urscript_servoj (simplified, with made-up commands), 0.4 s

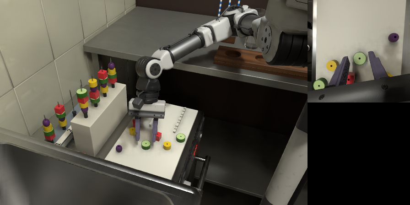R joints 48 79 -112 126 85 -65 -52, 523 170 54, -24 29 -93, 77 64 0, 41. Torso joints 664. Base. Camera 54 607 664, 57 -57 -59, -70 -71 1
servoj([0.8343, 1.3766, -1.9603, 2.2033, 1.4845, -1.1346, -0.9161])
rq_move(160)
set_torso([0.664])
set_base([0.000, 0.000, 0.0000])

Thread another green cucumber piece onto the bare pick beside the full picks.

servoj([0.8302, 1.3583, -1.9857, 2.1826, 1.4609, -1.1232, -0.9287])
set_base([0.000, 0.000, 0.0001])
